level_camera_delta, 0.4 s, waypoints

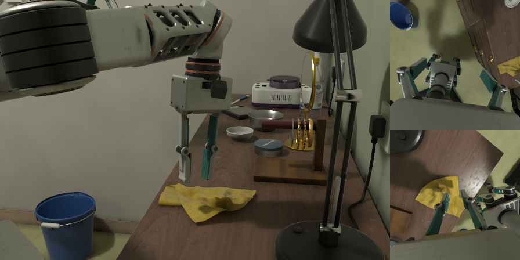R -1 307 729, -7 99 -9, -86 -11 -49, 36. L -251 94 1151, 0 100 0, 66 0 -75, 144. Camera 397, 0 30 95, 100 1 0

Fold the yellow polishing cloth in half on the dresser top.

R516521463510517491503 L500500500
